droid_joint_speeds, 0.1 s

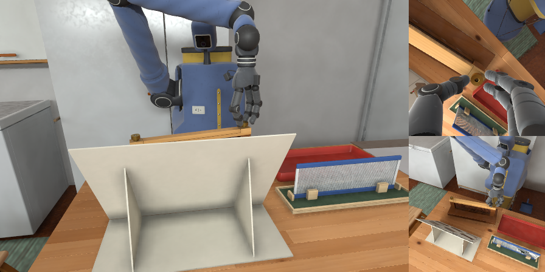R joints 141 10 -107 110 -64 44 55, 567 122 1043, 0 -1 -100, -74 67 0, 31, tips 0 -27 176, 15 26 178, -15 26 178. Torso joints 450. Base. Camera 1411 -6 1283, -94 -1 -33, -1 100 -2

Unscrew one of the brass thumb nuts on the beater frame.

[-0.10, 0.04, 0.12, 0.00, -0.13, -0.04, 1.84, 0.80, 0.000, 0.000, 0.000, 0.000, 0.000, 0.000, 0.000, 0.000, 0.000, 0.002, 0.000, 0.000, 0.00]
